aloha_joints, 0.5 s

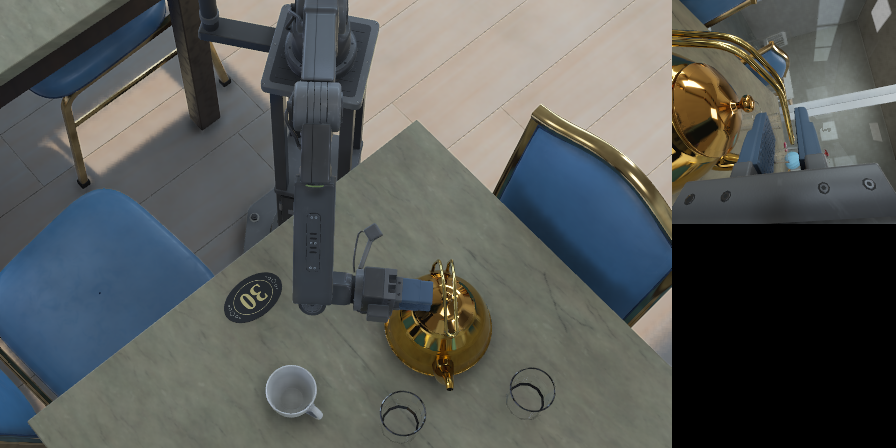R joints -11 58 82 92 87 -47, 445 273 939, -12 99 -1, 5 1 100, 24. Camera 1130 232 2674, -41 -7 -91, -21 98 2
[-0.188, 1.006, 1.432, 1.614, 1.523, -0.816, 0.25]

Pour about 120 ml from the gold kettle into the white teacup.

[-0.274, 1.011, 1.410, 1.677, 1.466, -0.803, 0.25]
